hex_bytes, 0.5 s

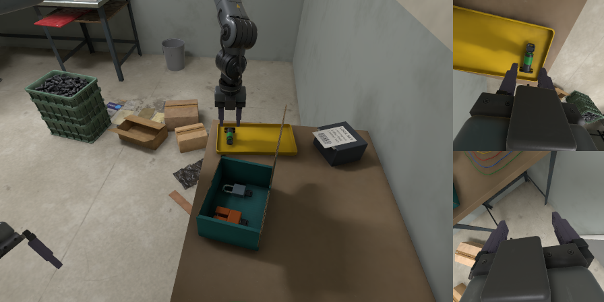R -360 533 183, 60 71 -37, -55 3 -84, 94. L 14 569 718, 0 100 0, -100 0 1, 44. Base. Camera 651, 0 70 71, 100 -1 0

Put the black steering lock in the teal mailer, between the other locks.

8008008008008008000007F8803A757FF8028077EF800800800
